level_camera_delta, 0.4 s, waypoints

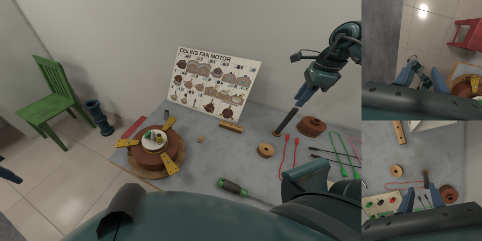R 437 307 404, -1 100 0, 45 0 89, 35. L -408 330 101, 0 100 0, 44 0 90, 46. Base. Head -18 46. Camera 513, 0 72 70, 100 0 0

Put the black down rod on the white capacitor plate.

R519520505500500499500 L500500500 B500500500
